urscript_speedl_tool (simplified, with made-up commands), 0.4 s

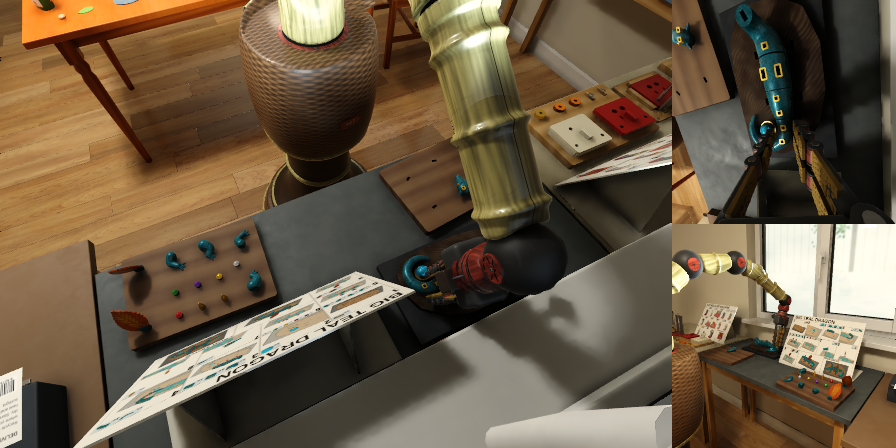R 178 622 236, -8 96 25, 28 27 -92, 29. Camera 694, -1 86 51, 100 2 0

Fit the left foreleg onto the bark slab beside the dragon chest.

speedl(in_tool([-0.104, -0.205, -0.045, -0.11, -0.10, -0.41]), a=5)
rq_move(185)
